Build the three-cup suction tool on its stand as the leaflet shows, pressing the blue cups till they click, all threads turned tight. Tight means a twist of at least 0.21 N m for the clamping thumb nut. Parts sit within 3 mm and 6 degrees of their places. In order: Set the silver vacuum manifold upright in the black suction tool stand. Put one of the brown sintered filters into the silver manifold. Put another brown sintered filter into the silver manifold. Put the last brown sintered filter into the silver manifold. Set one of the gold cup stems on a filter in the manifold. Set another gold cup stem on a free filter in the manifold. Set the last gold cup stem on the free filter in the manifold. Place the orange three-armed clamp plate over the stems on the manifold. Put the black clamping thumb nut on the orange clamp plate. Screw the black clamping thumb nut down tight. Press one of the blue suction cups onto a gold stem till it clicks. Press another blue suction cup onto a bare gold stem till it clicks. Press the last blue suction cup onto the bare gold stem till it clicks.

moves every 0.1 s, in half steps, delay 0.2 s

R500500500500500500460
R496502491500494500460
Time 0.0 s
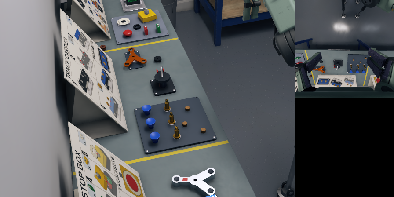C542 R556663523500600500522500402120e577646447

R489506477500484500460
R478512455500470500460
R465520433500454500460
R457526416500444500460e554518456
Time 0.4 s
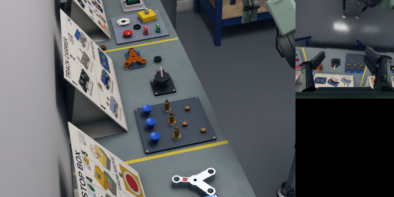C542 R554664518500600500533500406098e580647444

R454532407500438500460e561518457
R453534405500436500460e557518461
R452536406498434501463e553516467
R453538407498436501500e549512476
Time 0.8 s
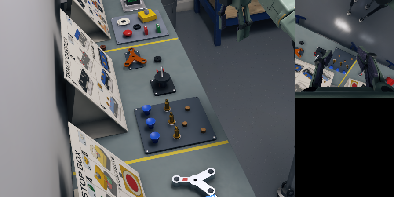C542 R544671499501600501571500430062e592652434

R453540407498436501500
R453540409498436501500
R453542407498434501500
R454542411499436503500
